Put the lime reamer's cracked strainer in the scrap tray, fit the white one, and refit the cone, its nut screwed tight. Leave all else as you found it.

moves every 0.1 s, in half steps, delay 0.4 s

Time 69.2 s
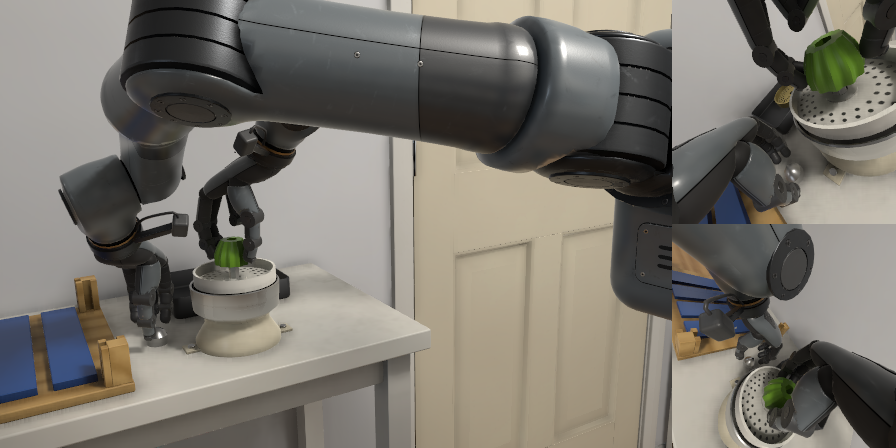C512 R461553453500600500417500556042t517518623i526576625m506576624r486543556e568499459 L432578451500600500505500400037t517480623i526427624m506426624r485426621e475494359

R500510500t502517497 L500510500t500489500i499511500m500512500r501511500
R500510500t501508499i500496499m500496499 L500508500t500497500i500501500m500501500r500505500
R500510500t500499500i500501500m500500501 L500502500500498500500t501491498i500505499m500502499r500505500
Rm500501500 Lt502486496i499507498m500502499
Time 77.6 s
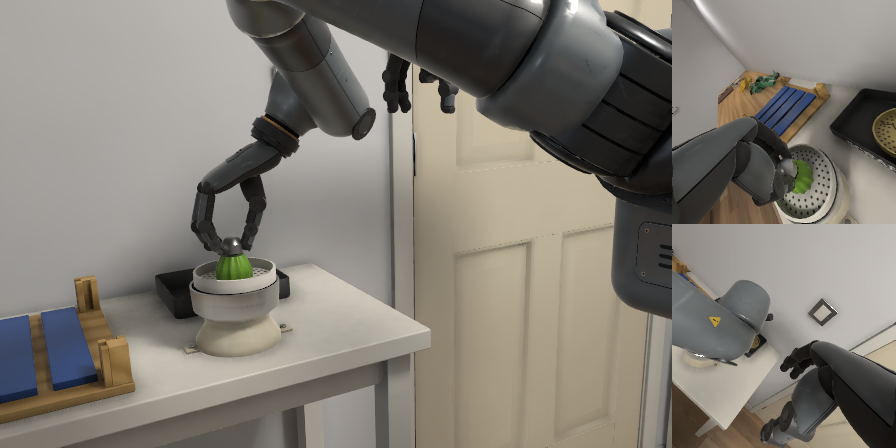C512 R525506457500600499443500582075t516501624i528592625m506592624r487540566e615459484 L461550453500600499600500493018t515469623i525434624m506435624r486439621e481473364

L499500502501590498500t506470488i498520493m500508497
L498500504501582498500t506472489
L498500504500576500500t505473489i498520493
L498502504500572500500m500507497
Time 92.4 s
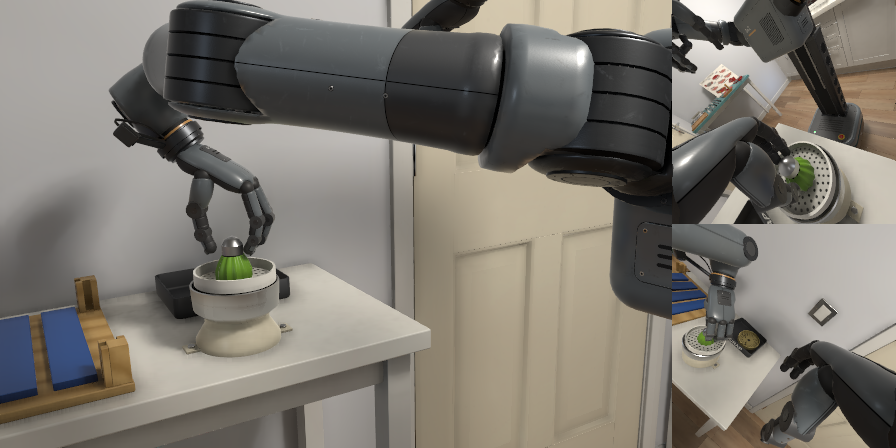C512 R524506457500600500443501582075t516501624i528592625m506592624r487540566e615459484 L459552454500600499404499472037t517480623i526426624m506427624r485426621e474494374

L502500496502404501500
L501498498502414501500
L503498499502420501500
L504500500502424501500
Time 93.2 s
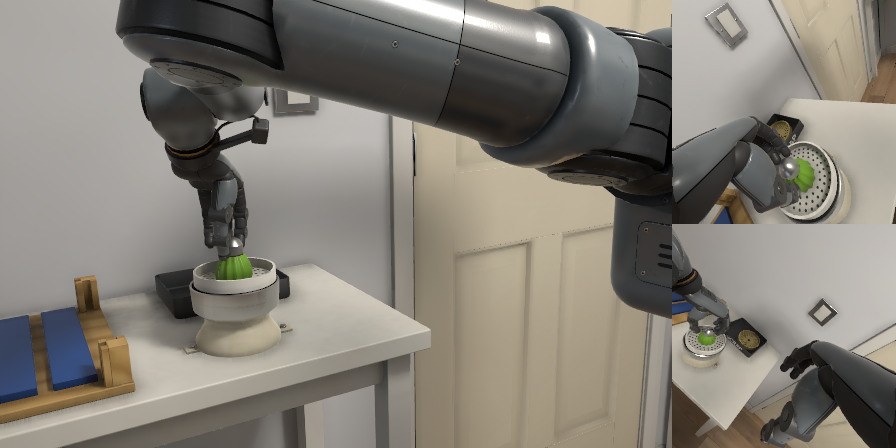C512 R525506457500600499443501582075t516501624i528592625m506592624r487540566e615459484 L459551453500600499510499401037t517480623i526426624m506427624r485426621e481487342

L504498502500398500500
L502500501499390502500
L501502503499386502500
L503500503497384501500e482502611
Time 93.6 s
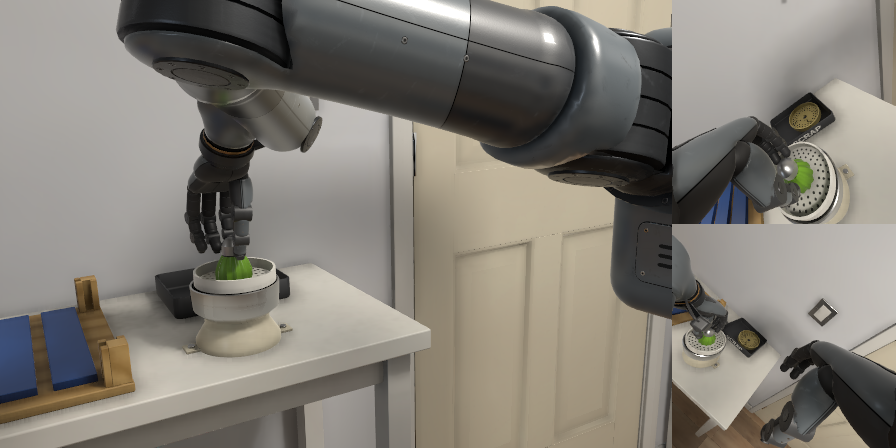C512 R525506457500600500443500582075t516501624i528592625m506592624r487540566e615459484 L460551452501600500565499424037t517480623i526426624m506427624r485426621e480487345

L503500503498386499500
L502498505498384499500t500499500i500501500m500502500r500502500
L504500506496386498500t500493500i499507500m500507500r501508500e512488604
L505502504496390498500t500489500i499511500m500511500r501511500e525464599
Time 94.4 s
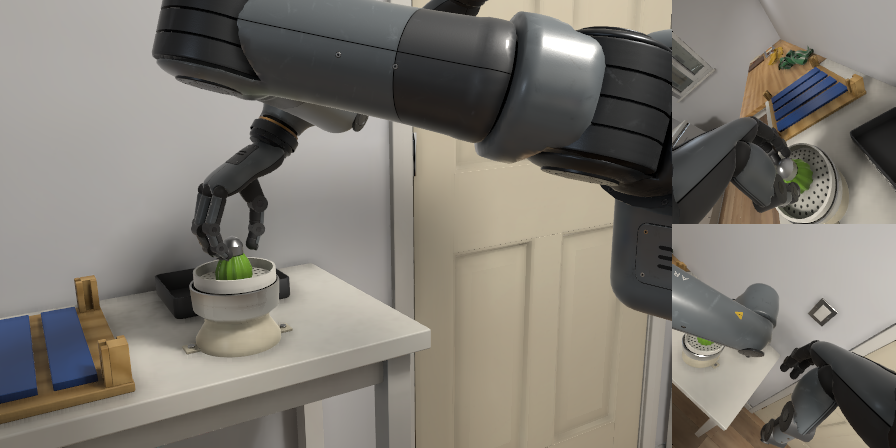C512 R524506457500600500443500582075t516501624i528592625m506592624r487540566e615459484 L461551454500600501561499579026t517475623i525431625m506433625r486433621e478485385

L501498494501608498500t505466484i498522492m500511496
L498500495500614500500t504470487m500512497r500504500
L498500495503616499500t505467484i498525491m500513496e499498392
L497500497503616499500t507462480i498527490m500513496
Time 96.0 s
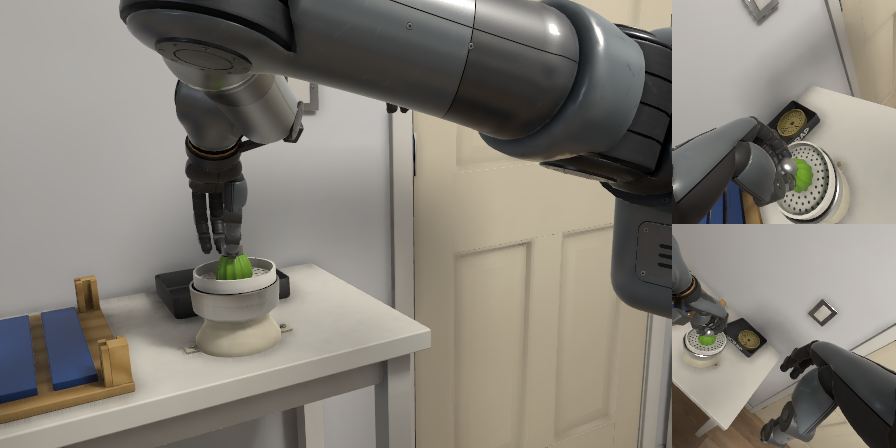C512 R525506457500600500443500582075t516501624i528592625m506592624r487540566e615459484 L459551452500600499514499401018t517468622i525433624m506436623r486438621e481485343

L498500508501612498500
L500500509501616498500
L501498507499614497500e489528616
L503500508498616499500
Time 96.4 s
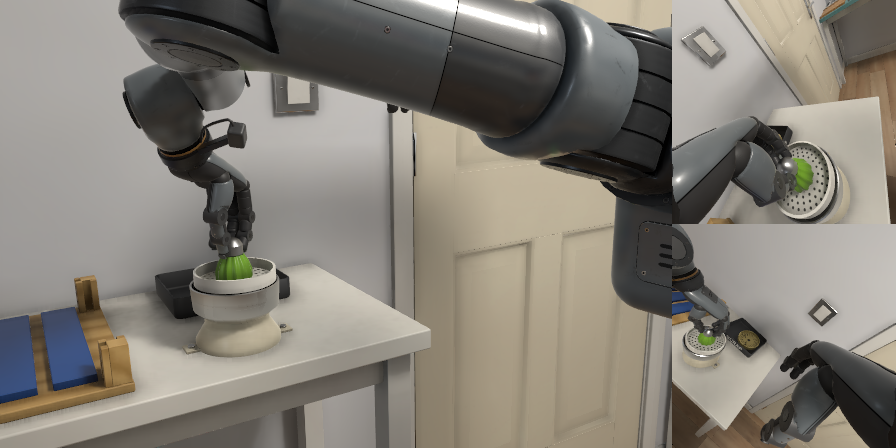C512 R525506457500600500443500582075t516501624i528592625m506592624r487540566e615459484 L459552453499600500446499416018t517468622i525433625m506436623r486438621e477487354

L504500506500616500500t502481493i499513496m500505498e508518612
L505500504500616500500t500498500i500501500m500501500
L505500504497596501500t500501500i500499500m500499500r500499500
L504500502497556501500t500501500i500499500m500499500r500498500
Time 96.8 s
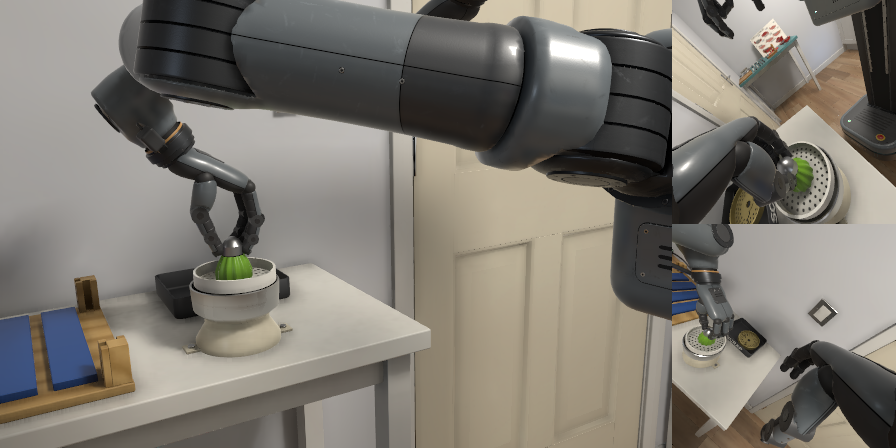C512 R525506457500600500443500582075t516501624i528592625m506592624r487540566e615459484 L459552454500600501403500476018t517468622i525432625m506436623r486438621e475493377

L503500499498524499500t500502499i500499499m500497500r500497500
L501500498i500499499m500497500r500497500
Lt499509500i501494500m500492501r499489500
Lt499509501m500494501
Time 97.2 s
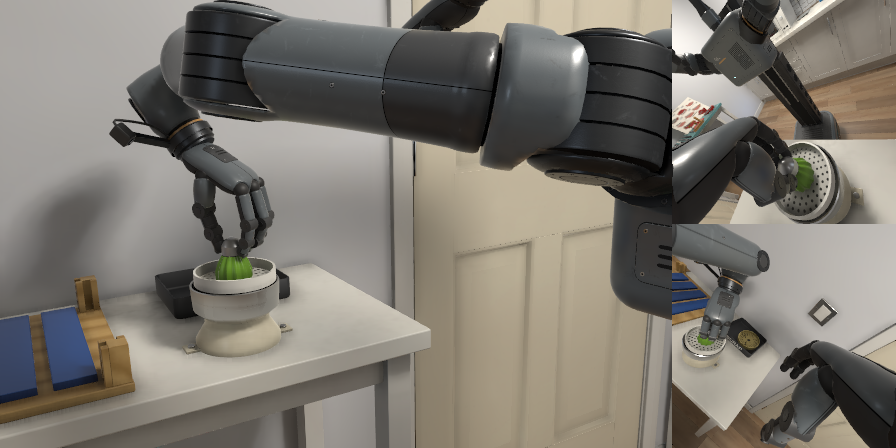C512 R525506458500600500443500582075t516501624i528592625m506592624r487540566e615459484 L460552455500600500413500549021t518470623i526430625m506435623r486438621e477496392

Li500497500r499493500
L500500500499480502500t500503501i500501500
L497500497499434502500i500502500m500499500e490490460
L495500496500398500500i500502500
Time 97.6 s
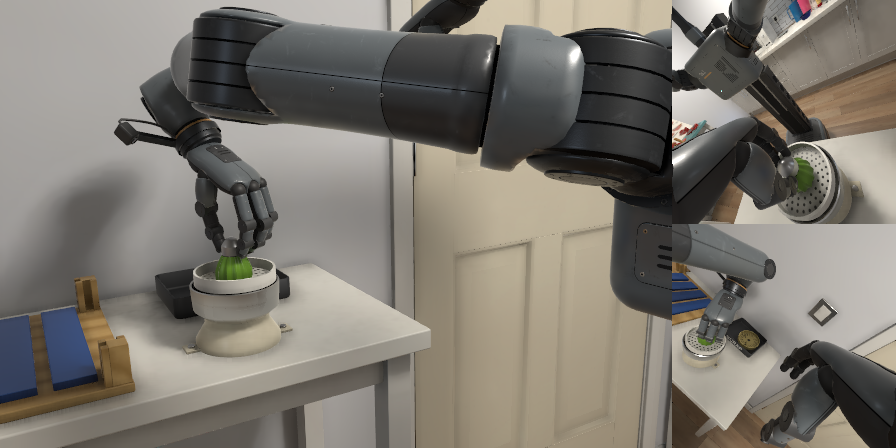C512 R524506457500600500443500582075t516501624i528592625m506592624r487540566e615459484 L460552454501600500415501553031t517476622i526426624m506429624r485430621e478496392

L497498497501386498500e487480408
L500498496501386498500
L500496496500386500500
L502498496500384500500
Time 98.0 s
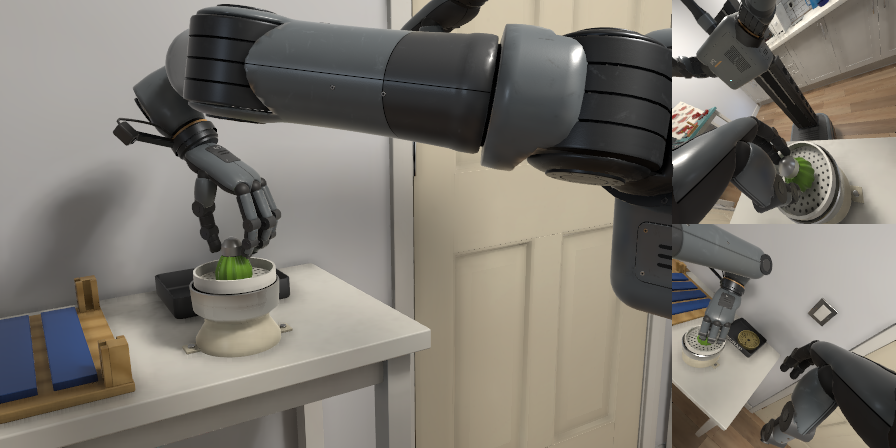C512 R525506458500600499443501582075t516501624i528592625m506592624r487540566e615459484 L459552454499600499401499513038t517481624i526426625m506427624r485426621e476495385

L502498496502384501500e521470393
L502500496503390499500
L503500497503404499500
L504500500502416501500
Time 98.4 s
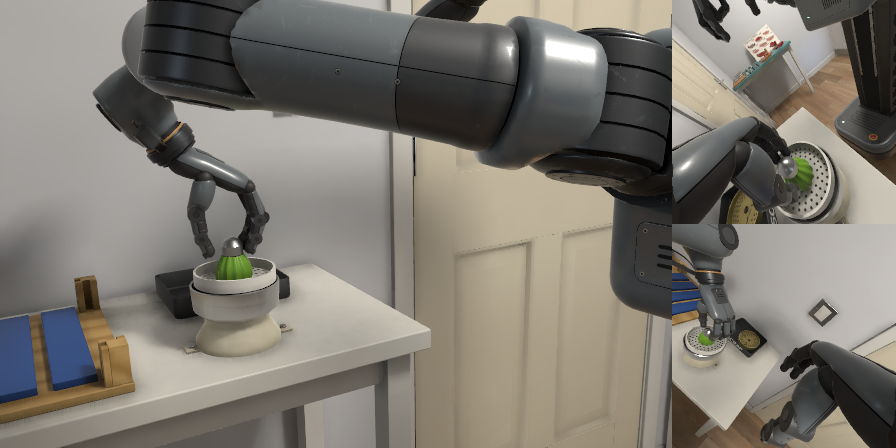C512 R524506457500600499443501582075t516501624i528592625m506592624r487540566e615459484 L459552453499600499418499442038t517481624i526426624m506427624r485426621e475490362

L504498502502422501500
L504498500503424499500
L504500500502424501500
L504500500500420500500
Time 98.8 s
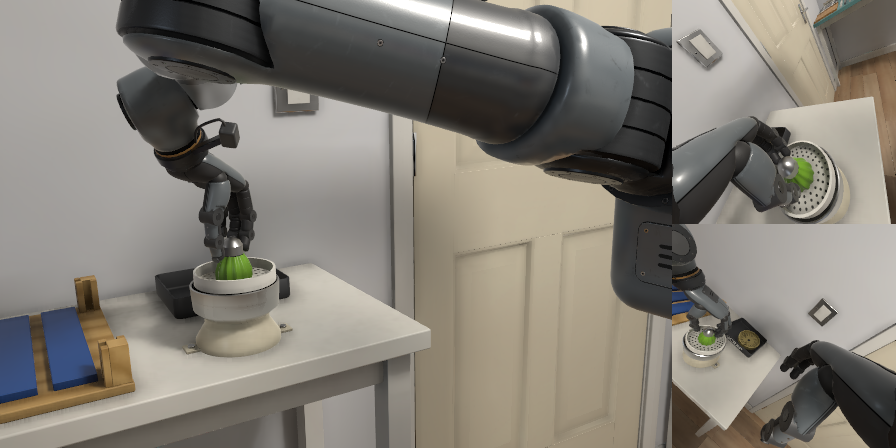C512 R525506457500600500443500582075t516501624i528592625m506592624r487540566e615459484 L459552453500600499482499402038t517481624i526426624m506427624r485426621e480486346

L504500500500414500500
L504500502500408500500
L504500502500398500500e480498557
L502500501499390502500
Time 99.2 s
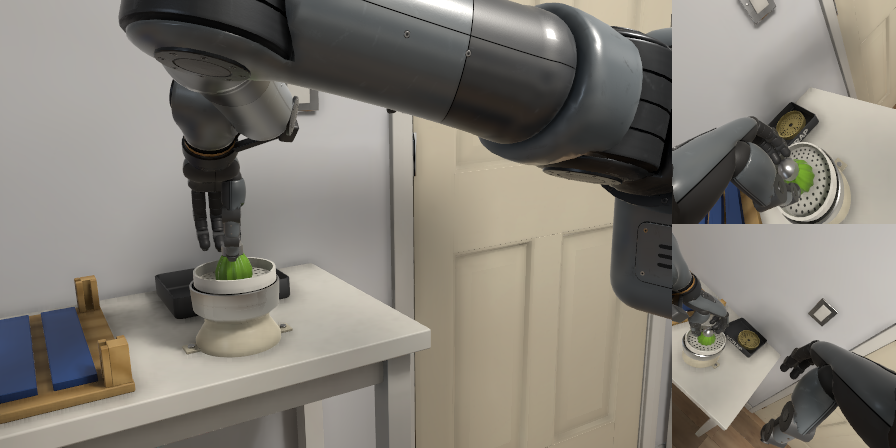C512 R525506457500600500443500582075t516501624i528592625m506592624r487540566e615459484 L459551452500600499546499411038t517481624i526426624m506427624r485426621e481486342

L503500503499386502500
L503500503497384501500e485498610
L503498503497384501500
L502498505497386501500t500497500i500502500m500502500r500503500
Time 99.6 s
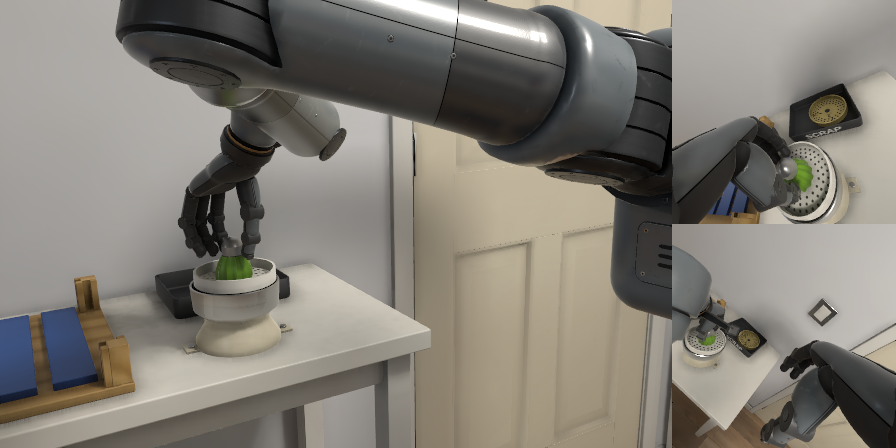C512 R525506457500600500443500582075t516501624i528592625m506592624r487540566e615459484 L460551452501600500590499457038t517481624i526426624m506427624r485426621e478487353

L504500506496384498500t500491500i499508500m500508500r501509500e512490602
L502500505496392498500t500494500i499506500m500505500r500505500e522478591
L503496503498426499500t501488497i500506498m500503499r500505500
L504498502498474499500t503473490i499514495m500507497r500503500
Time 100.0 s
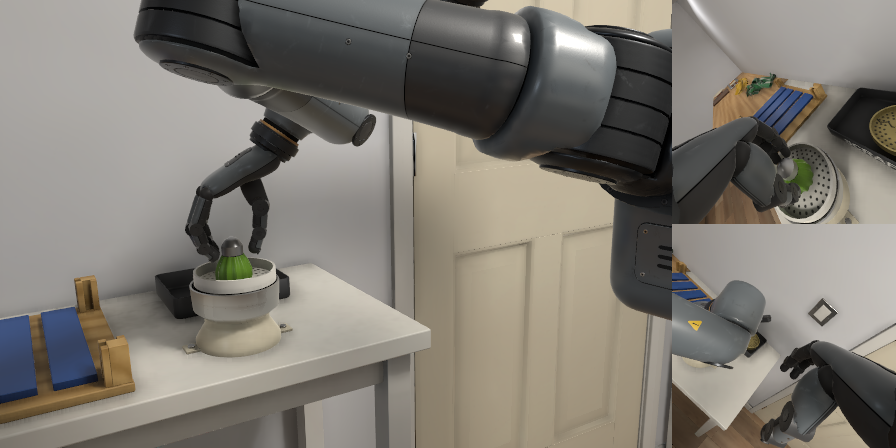C512 R525506458500600500443500582075t516501624i528592625m506592624r487540566e615459484 L461551453499600501587500550037t517480624i526427624m506427624r485427621e476488376

L503498497501536498500t505460480i498524491m500512495
L502498495501588498500t506461479i498526490m500513495e491486439
L501498494501610498500t504466484i498523492m500512496r500501500
L502498492503616499500t504469486i498521493m500511497
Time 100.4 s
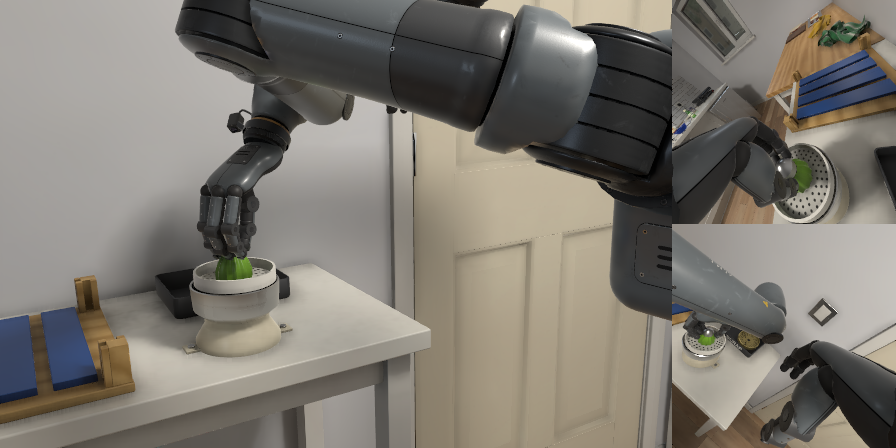C512 R524506458500600499443501582075t516501624i528592625m506592624r487540566e615459484 L461552454500600500549500587022t517470622i526431624m506432624r486433621e479485388

L499500493503616499500t505465482i498524492m500512496
L498500495503616499500t505461478i498526490m500513495e508502387
L497500497501618498500
L496500498501616498500
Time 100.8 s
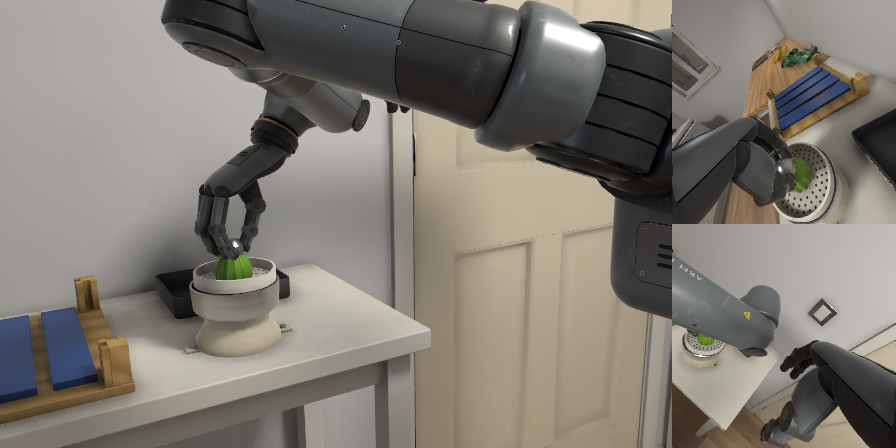C512 R525506458500600499443500582075t516501624i528592625m506592624r487540566e616459484 L461551453500600500595500531019t518468622i525432624m506433623r486436621e477484372

L495500498503608499500
L494500499503600497500
L493500501502592496500
L492498503501582498500
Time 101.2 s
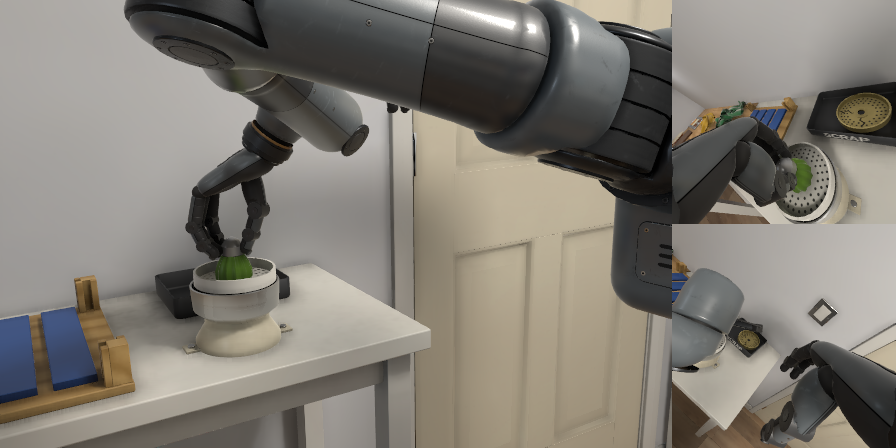C512 R525506457500600499443500582075t516501624i528592625m506592624r487540566e615459484 L461551453500600499591500457018t518468622i525433624m506433623r486436621e479485350

L492498503501576498500
L492500503503574499500
L491500505502576501500
L493498506500578500500
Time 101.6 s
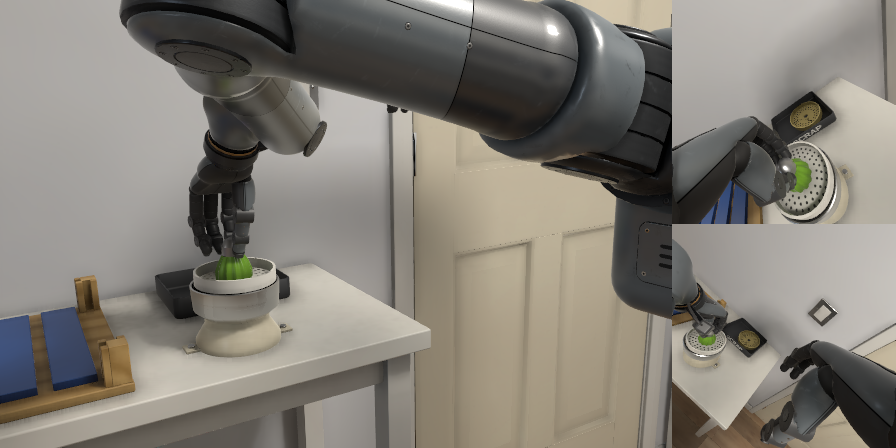C512 R525506457500600500443500582075t516501624i528592625m506592624r487540566e615459484 L460552452500600499540499408017t518467622i525433624m506434622r486436621e482485342

L494498508500586500500i498526489m500511497e476518557
L494498508500602500500e472530575
L496498509501612498500e473532598
L498498510501616498500e480530610
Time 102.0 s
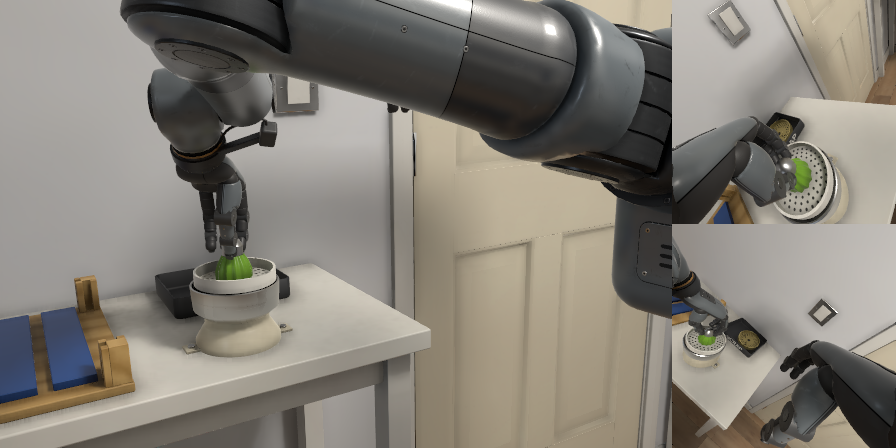C512 R525506457500600500443500582075t516501624i528592625m506592624r487540566e615459484 L459552452499600500485499401017t518467622i525433624m506434622r486436621e480485347

L499498511501616498500e491526617
L502500510500616500500
L503500508502616501500t502479492i499514496m500506499
L506500507500618500500t500501500i500501500m500501500e517518593
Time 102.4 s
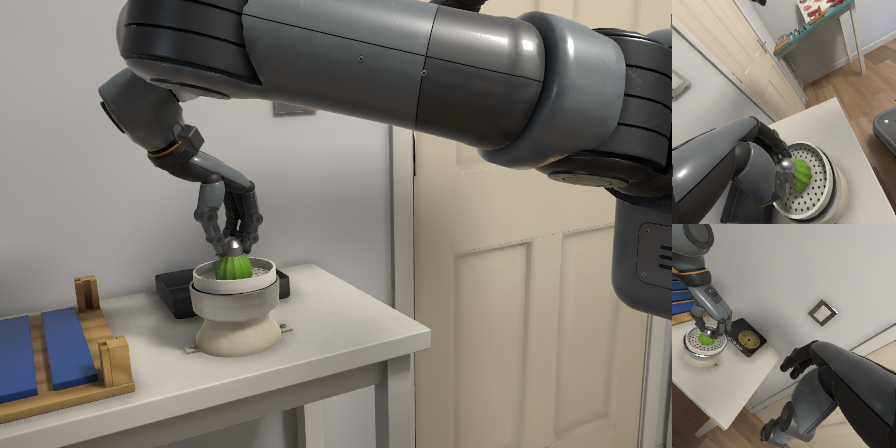C512 R525506457500600500443500582075t516501624i528592625m506592624r487540566e615459484 L459552453500600500415500448017t518467622i525433624m506434623r486436621e475491366

L506500507500594500500i500499500m500499500r500499500e517506569
L505500504499554502500t499501500i500499500m500498500r500498500
L504500502499522502500t499500500i500499500m500497500r500497500
L502500501500508500500t499501499i500498500m500497500r500496500
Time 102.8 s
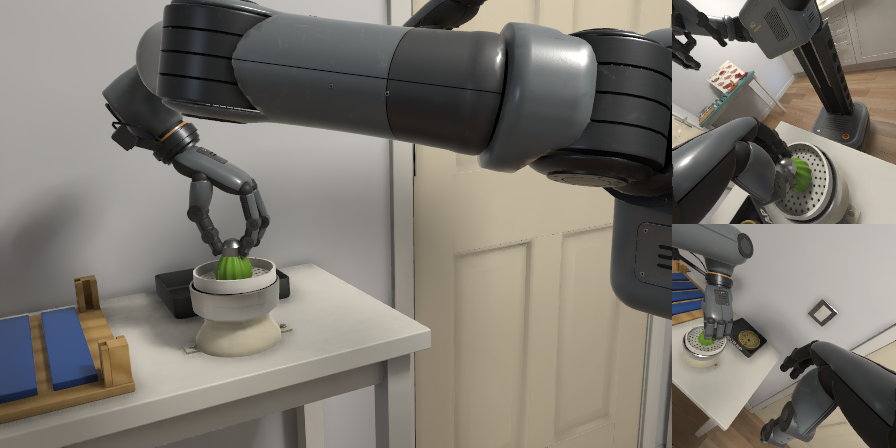C512 R524506457500600500443500582075t516501624i528592625m506592624r487540566e615459484 L459552454500600501405500531019t519469622i525432624m506434623r486436621e476496387

Lt499508500i501494500m500494501r499492500
Lt499510500
Lt499508501i500497500m500497501
L500498500500474500500t500503501i500501500
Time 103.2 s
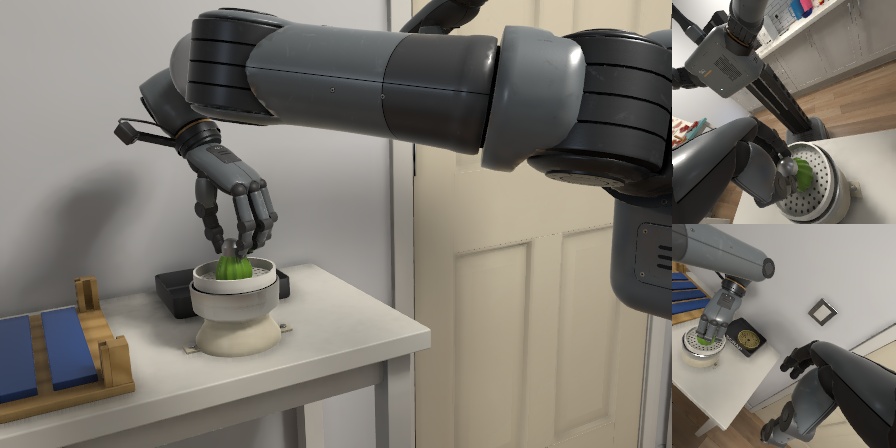C512 R525506457500600500443500582075t516501624i528592625m506592624r487540566e615459484 L460552454500600500415500553024t518472623i526430625m506431623r486433621e477496392

L499498502500428500500t500500501i500502500
L497500501500396500500e484488433
L496500498501386498500
L495496496501384498500
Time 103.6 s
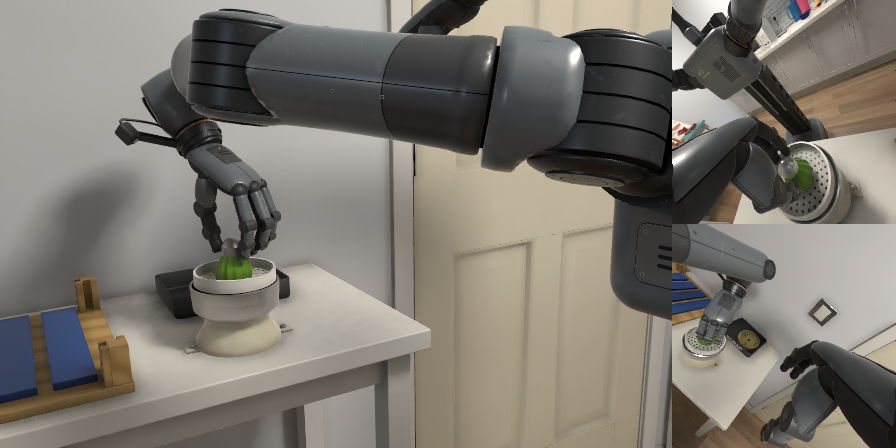C512 R525506458500600499443500582075t516501624i528592625m506592624r487540566e615459484 L460552454500600500415500552039t517481623i526425625m506426624r485426621e477496391

L498496495500386500500e502472389
L500498496500384500500
L502498496503384499500
L502500496503392499500
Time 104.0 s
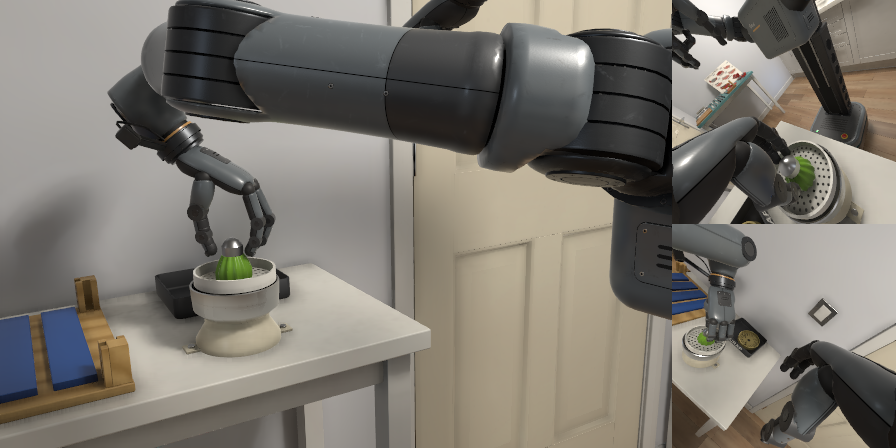C512 R524506457500600499443501582075t516501624i528592625m506592624r487540566e615459484 L459552454500600499405500469037t517480624i526426625m506426624r485426621e474494373

L500500496502406501500
L502498496502418501500
L503498497500422500500
L504500500500424500500
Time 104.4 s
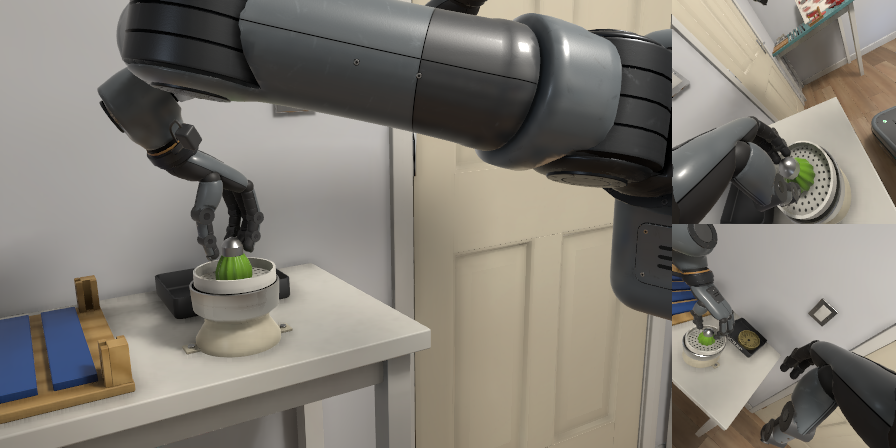C512 R525506457500600499443501582075t516501624i528592625m506592624r487540566e615459484 L458552453500600499460499408037t517480624i526426625m506426624r485426621e478488351

L504500500502424501500
L505500498502420501500
L503500497500412500500
L504500500500406500500e486498535
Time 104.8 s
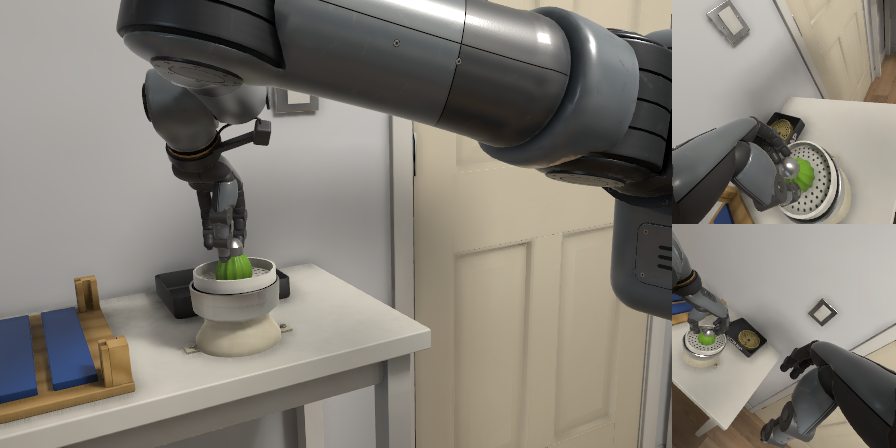C512 R525506457500600499443501582075t516501624i528592625m506592624r487540566e615459484 L459551453500600499512499401037t517480624i526426625m506426624r485426621e481487343

L504500502500398500500
L503498503499390502500
L503500503497384501500
L503500503497384501500e484502612
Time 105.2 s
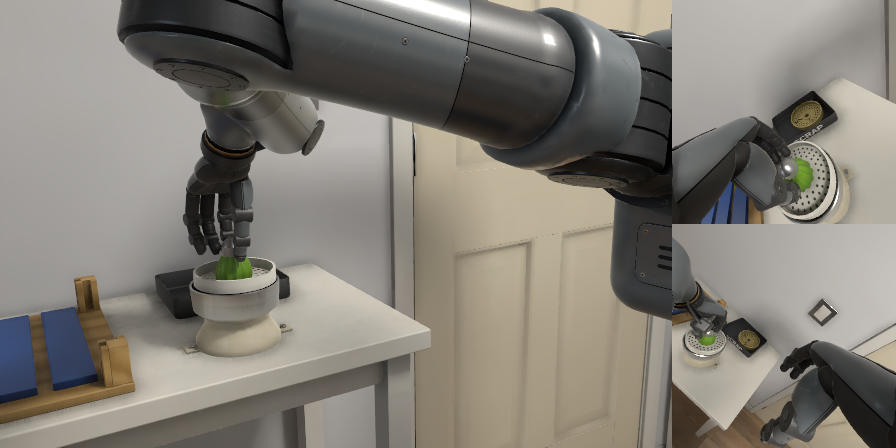C512 R525506457500600500443500582075t516501624i528592625m506592624r487540566e615459484 L460552452501600500574499433037t517480624i526426625m506426624r485426621e480487345

L505500504497384501500
L505498504497384501500t500496500i500503500m500502501r500504500e502502606
L504500506496386498500t500491500i499509500m500508501r501510500e516480604
L502500505496396498500t500488500i499512500m500512500r501512500e525466590
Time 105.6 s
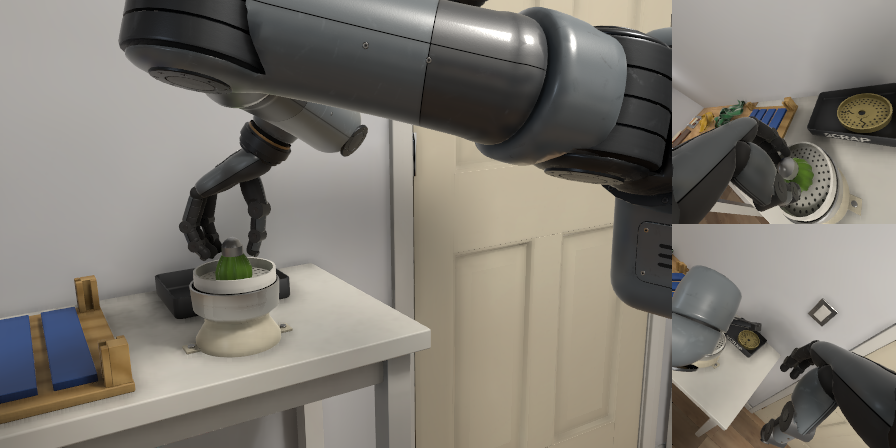C512 R525506457500600500443500582075t516501624i528592625m506592624r487540566e615459484 L461552453501600501600499500037t517480624i526426625m506426624r485426621e475488365

L503496503497430501500t500494499i500503499m500502499r500505500
L504496502500480500500t502482494i499509497m500503498
L503498497501542498500t504466484i498520492m500508495
L502498495501588498500t506459477i498527489m500513494e493486439
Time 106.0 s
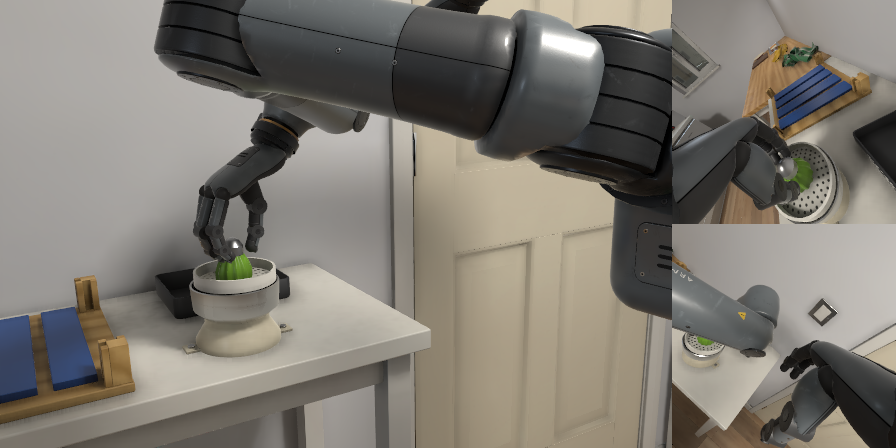C512 R525506458500600500443500582075t516501624i528592625m506592624r487540566e615459484 L461552454500600500558500581024t517473624i525432625m506433625r486435621e478485386

L499498493500608500500t506461478
L497498492500614500500t507459477i498530488m500516495r500503500
L495498496503614499500
L495498498503614499500m500512496e508502387
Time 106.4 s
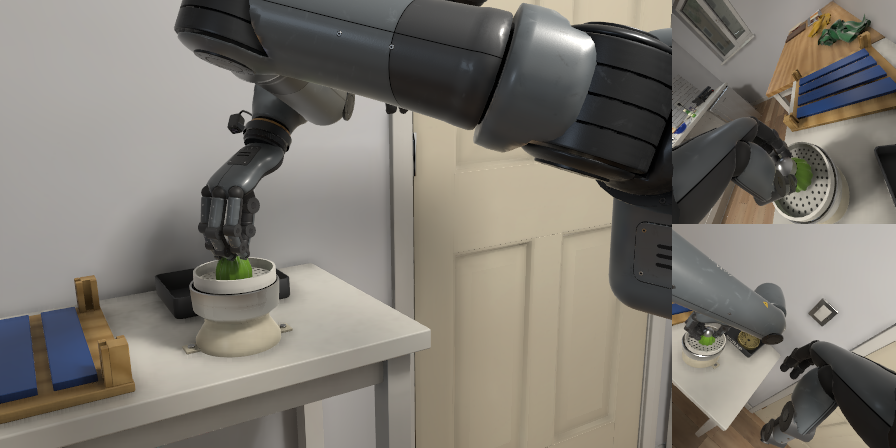C512 R525506458500600499443501582075t516501624i528592625m506592624r487540566e615459484 L461552454500600500567500574020t517468622i525432624m506432624r486435621e478483382

L495500502503614499500i497530487m500510497
L494498504501612498500
L496498505501610498500m500506498
L497498507503606499500t509461478
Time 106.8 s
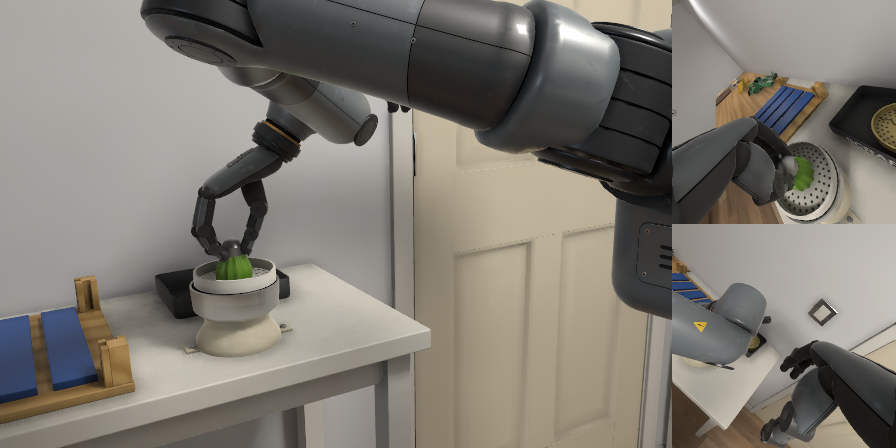C512 R525506457500600500443500582075t516501624i528592625m506592624r487540566e615459484 L461552452500600499600500499016t516467622i525432625m506438622r486438621e477484360

L498498508503592499500t509462479
R503500503 L498498508503582499500t509462480i498529488m500505499
L500498509501574498500
L503498508501548498500t508463480m500504499
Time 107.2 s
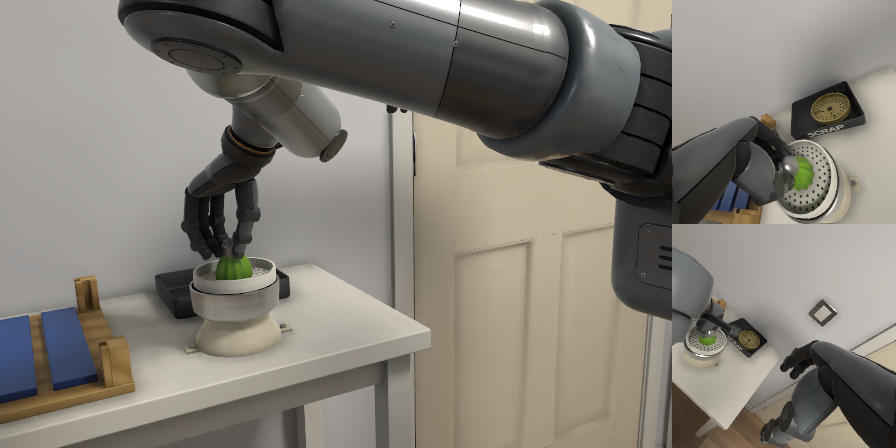C512 R524506457500600500443500582075t516501624i528592625m506592624r487540566e615459484 L459552452500600499560499420015t515467622i525432625m506439622r486438621e481485343

Lt507464481m500503499
R501500503 Lt507464482i498528489m500502500
Lt507465482
R501500503 L504498506498502499500
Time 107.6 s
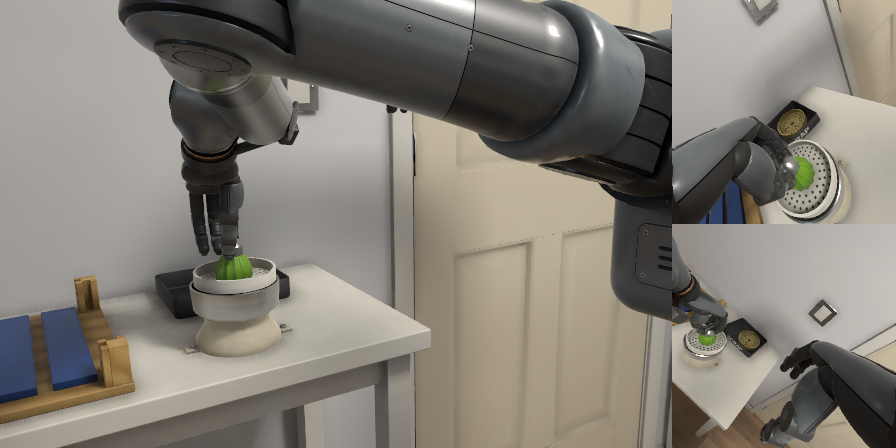C512 R525506457500600500443500582075t516501624i528592625m506592624r487540566e615459484 L458552452500600500514500401015t517467622i525432625m506440622r486438621e482485343

L505498504498520499500
L505500504500540500500e495490520
L504500506500548500500
L504500506498550499500t507466483i498527489m500501500
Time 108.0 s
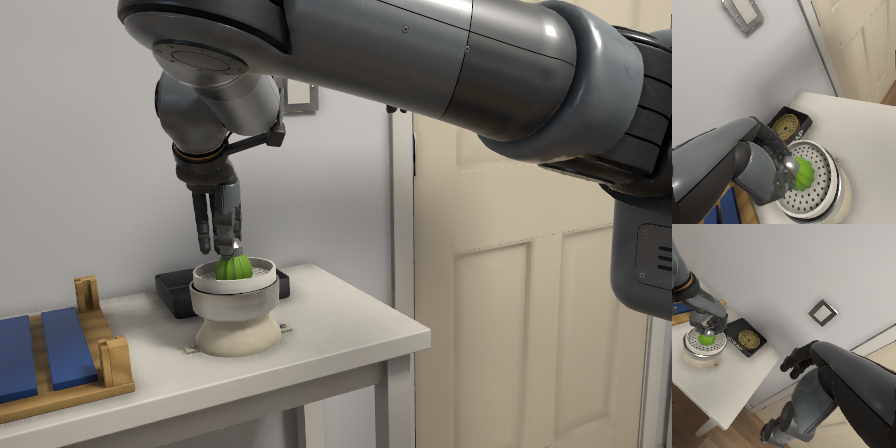C512 R524506457500600500443500582075t516501624i528592625m506592624r487540566e615459484 L458552452500600500512500401015t516467622i525432625m506440622r486438621e482485343

L504500506498552499500
L506500507499552497500
L506498505499552497500
L506498505498552499500
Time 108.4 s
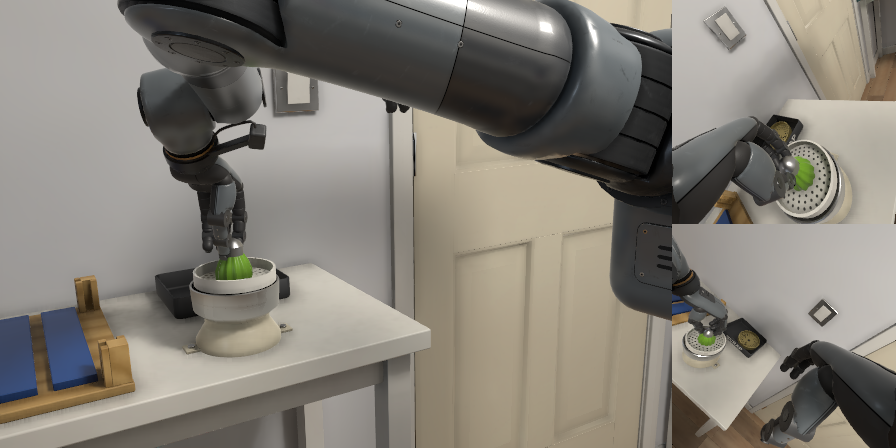C512 R525506457500600500443500582075t516501624i528592625m506592624r487540566e615459484 L458552453499600501479500402015t517467622i525432625m506440622r486438621e480484348

L506500505498552499500t507465482i498528488
L506498505498554499500
L507498503498554499500
L507498503498552499500e493508554
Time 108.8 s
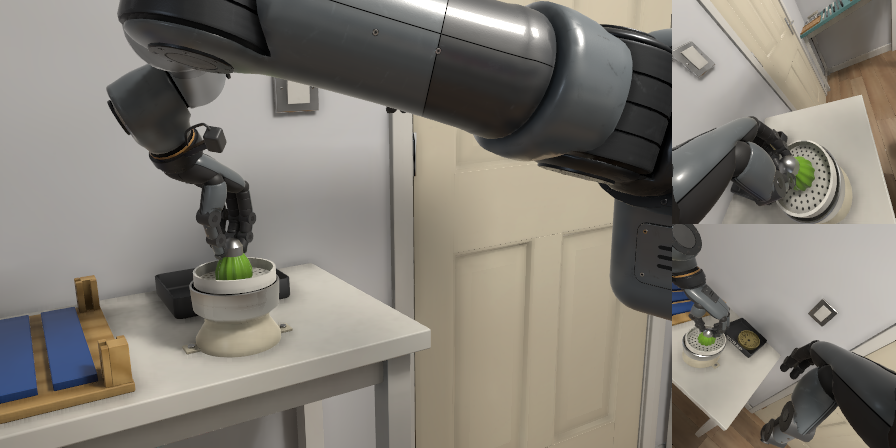C512 R524506457500600500443500582075t516501624i528592625m506592624r487540566e615459484 L458552453499600501444500417015t517467622i525432625m506440622r486438621e478485356

L507498503498552499500t506464481i498529488m500501501e496506557
L507498503498552499500e498506556
L508498502498554499500
L506500501498552499500
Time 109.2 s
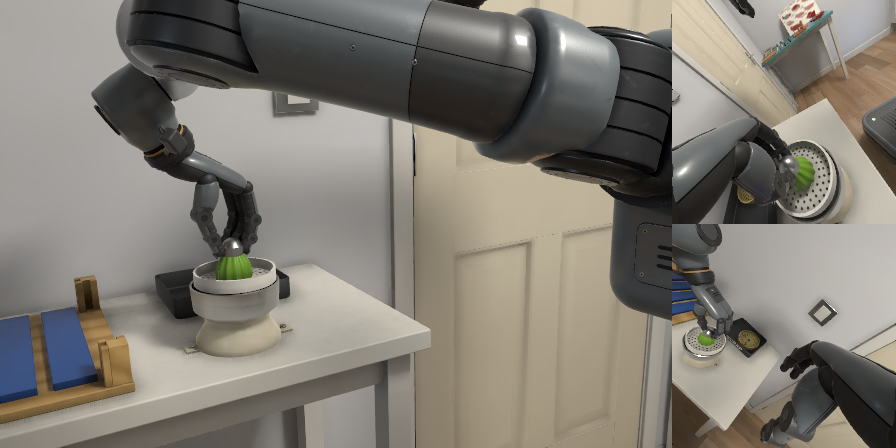C512 R524506457500600500443500582075t516501624i528592625m506592624r487540566e615459484 L458552454499600501419500441015t518467622i525431625m506440622r486438621e476488366

L506500501497552501500t504465482m500499501
L507500499497552501500
L507500499496534500500t503466483m500498501
L505500498496514500500
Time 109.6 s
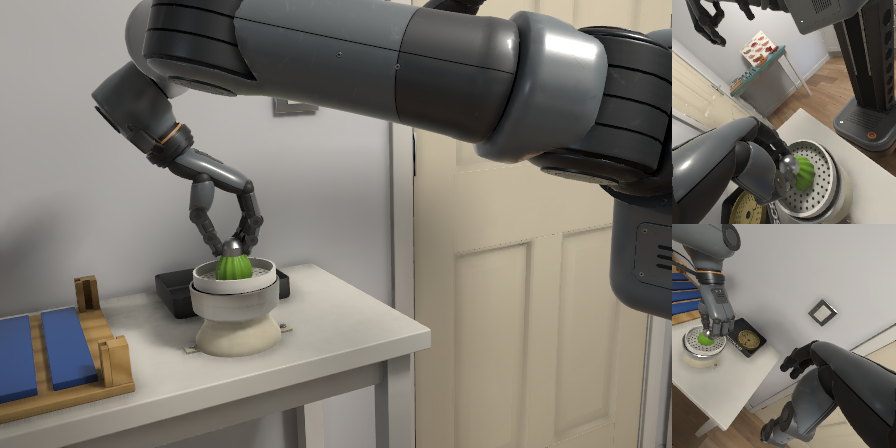C512 R524506458500600500443500582075t516501624i528592625m506592624r487540566e615459484 L459552455500600502402501480014t519467622i526431625m506441622r486438621e475490377

L501498498500500500500
Lt503467484m500497502
hold
hold
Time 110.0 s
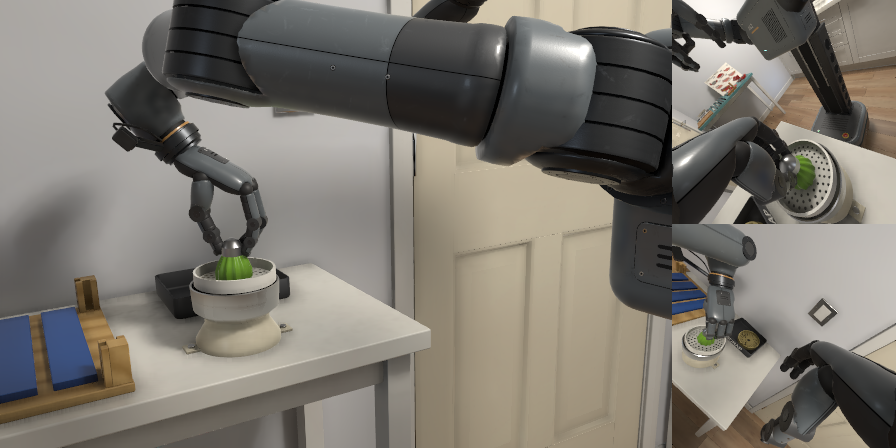C512 R524506458500600499443501582075t516501624i528592625m506592624r487540566e615459484 L459552455500600501400500503014t519467622i526431625m506441622r486438621e476492384

hold
Lt503469485i498528489
L503498499500494500500t501484494i499514496m500499500
L503498499500490500500t500501500i500500501m500499500
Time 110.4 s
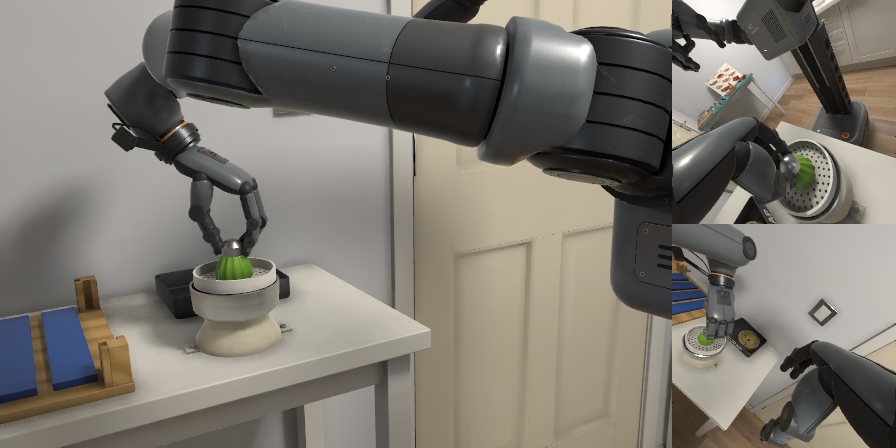C512 R525506458500600500443500582075t516501624i528592625m506592624r487540566e615459484 L459552455500600502400500502014t519466622i526431625m506441622r486438621e476492383

Li500499500r500499500
Lt500501500i500499500m500498500r500498500
L501500498499500502500t500501499i500498499m500497500r500497500
L501496498t500502499i500497499m500496500r500496500
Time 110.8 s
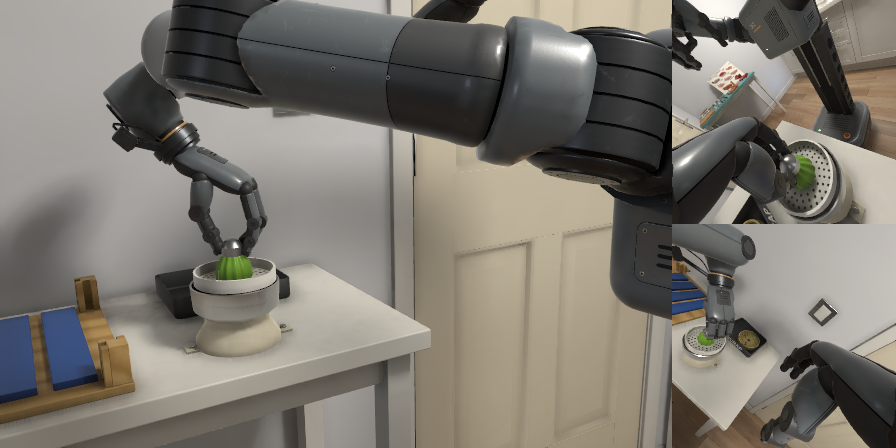C512 R524506457500600500443500582075t516501624i528592625m506592624r487540566e615459484 L459552455500600502400500498016t518468622i526430625m506440622r486438621e476492382

L501474498500506500500t500512501i501492500m500488502r499488500
L500448496500508500500t499520501i501487500m500482502r499485500
L495434482500488500500t499521501i501484500m500480501r499484500
L486428463498464499500t499517500i501485500m500483500r499485500e502466442
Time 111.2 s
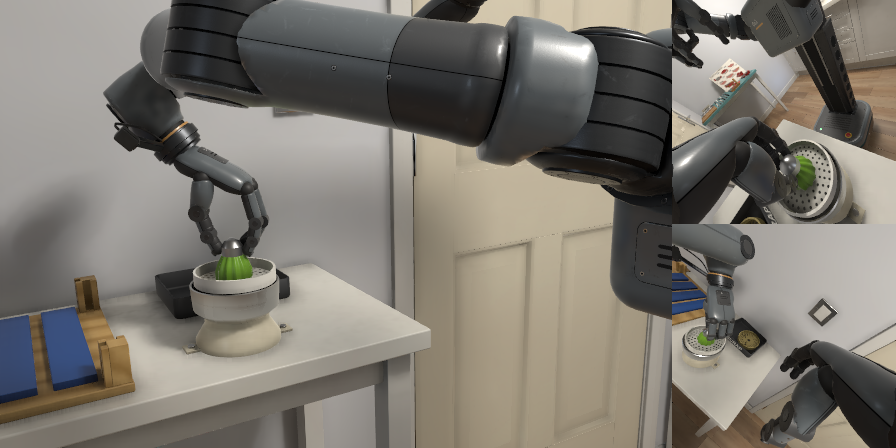C512 R525506458500600499443500582075t516501624i528592625m506592624r487540566e615459484 L459552455500600501400500497022t518471622i526427624m506437622r486435621e476492382

L472434432498444499500t499509500i501492500m500490500r499489499
L463444408498434499500i500498500
L458456399498432499500i500503500
L461466407500438500500r500499500
